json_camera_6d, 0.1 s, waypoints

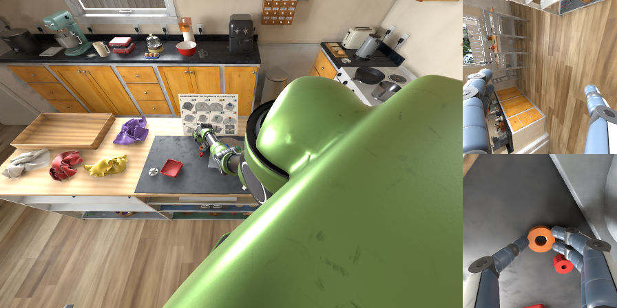R -214 -52 1115, 0 56 83, 81 49 -33, 31, tips 0 -24 145, 12 24 147, -12 25 146. L -544 516 442, -82 25 52, 56 51 65, 126, tips 0 75 145, 12 -74 147, -12 -74 147. Base. Head -54 56. Camera 922, 0 -56 -83
{"right": {"position": [-0.214, -0.052, 1.115], "rotation": [0.585, -0.669, 0.459, 0.811, 0.485, -0.327], "gripper": 0.031, "thumb": [0.000, -0.024, 0.145], "index": [0.012, 0.024, 0.147], "middle": [-0.012, 0.025, 0.146]}, "left": {"position": [-0.544, 0.516, 0.442], "rotation": [0.108, -0.822, 0.559, 0.565, 0.513, 0.646], "gripper": 0.126, "thumb": [0.000, 0.075, 0.145], "index": [0.012, -0.074, 0.147], "middle": [-0.012, -0.074, 0.147]}, "base": [0.000, 0.000, 0.000], "head": [-0.938, 0.974]}

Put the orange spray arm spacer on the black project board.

{"right": {"position": [-0.214, -0.052, 1.115], "rotation": [0.585, -0.669, 0.459, 0.811, 0.485, -0.326], "gripper": 0.016, "thumb": [0.000, -0.022, 0.144], "index": [0.012, 0.022, 0.146], "middle": [-0.012, 0.022, 0.146]}, "left": {"position": [-0.544, 0.517, 0.442], "rotation": [0.108, -0.822, 0.559, 0.565, 0.514, 0.646], "gripper": 0.126, "thumb": [0.000, 0.075, 0.145], "index": [0.012, -0.074, 0.147], "middle": [-0.012, -0.074, 0.147]}, "base": [0.000, 0.000, 0.000], "head": [-0.922, 0.972]}
